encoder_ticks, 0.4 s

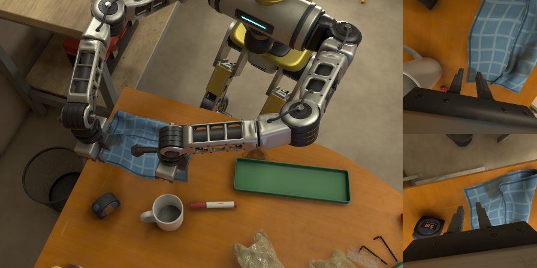R joints 95 23 -106 52 -72 82 -80, 586 -186 58, -4 8 -100, -95 -30 1, 28. L joints 97 8 -106 66 -76 75 -17, 526 2 59, 2 -8 -100, -95 -30 1, 28. Torso joints 269. Base. Camera 798 260 1018, -39 -23 -89, -55 84 2
3131,2304,839,2639,1227,2975,1133,28,3153,2137,846,2795,1189,2902,1853,28,269,0,0,2048

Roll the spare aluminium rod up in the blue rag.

3103,2303,832,2635,1218,2945,1130,28,3137,2131,816,2799,1186,2864,1860,28,270,0,0,2048
